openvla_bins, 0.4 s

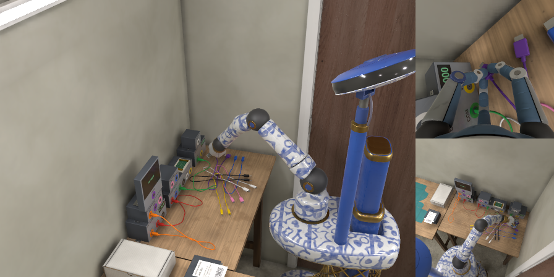R 40 71 2321, -9 18 98, 14 98 -17, 7, tips 0 -2 143, 15 5 145, -15 6 145. Base. Camera 2189, -4 -84 -54

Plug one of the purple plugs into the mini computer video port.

127 122 122 128 128 128 0 128 127 129 127 129 128 129 128 127 128 128 128
